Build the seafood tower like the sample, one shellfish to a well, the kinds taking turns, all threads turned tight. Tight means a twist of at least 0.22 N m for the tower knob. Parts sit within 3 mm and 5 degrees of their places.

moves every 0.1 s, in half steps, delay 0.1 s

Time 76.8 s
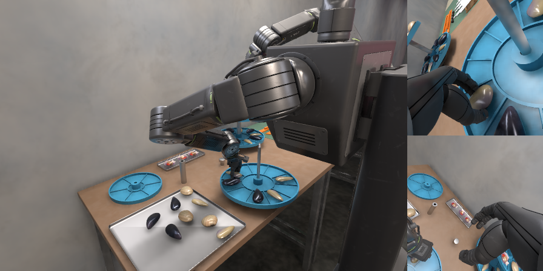C521 R533535469500600500421500561049t513509604i520570605m505570605r492534555l482533550e619473485 L527623463487599501453495412029t512483605i520440605m506441605r492466551l482466546e474544396

hold
hold
Li500499500
L501496498i500499500
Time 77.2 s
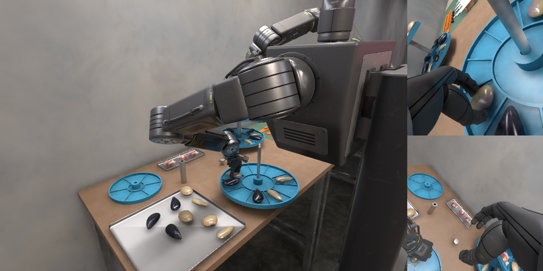C521 R533535469500600500421500561049t513509604i520570605m505570605r492534555l482533550e619473485 L527623463487599501453495412032t512484605i519438605m506439605r492466551l482466546e474544396

L500490497
L497472495500504500500m500499500
L488456490500508500500r500500502l500500501
L467444473498520499500m500499500l500501502e462428490
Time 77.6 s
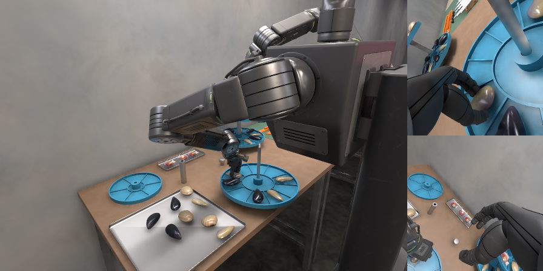C521 R533535470500600500421500561049t513509604i520570605m505570605r492534555l482533550e619473485 L527622463487599501452495412033t512484605i520438605m506439605r492466551l482466546e474543395

L443446456500534497500t500502500i500498500m500497500e449402477
L415462436498548496500t500506500i500494500m500493500r500500502l500501502e447378473
L400482423497556495500e459372477
L399494428497552495500e473388483
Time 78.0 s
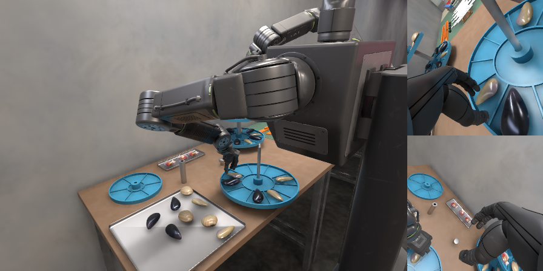C521 R533535470500600500421500561049t513509604i520570605m505570605r492534555l482533550e619473485 L521615458488599503440495420038t512486605i520435605m506435605r492466554l482467549e467531393

L409500441500542497500r500500501l501500501e470448460
L420504453501534498500e465510432
L426508452500534497500e459556405
L414512438497544495500e462576389
